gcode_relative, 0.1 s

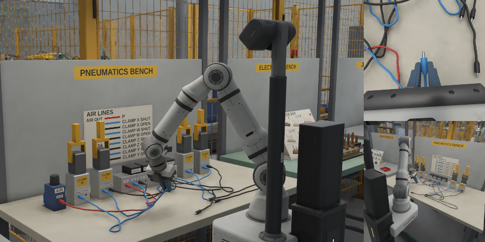R 460 153 82, 18 -48 -86, -93 -37 1, 12. Base. Camera -955 1321 633, 74 -65 -15, -66 -75 0

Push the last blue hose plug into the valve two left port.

G91 G1 X11.6 Y-6.2 Z-0.3 A0.0 B-0.1 C4.4 S0.2
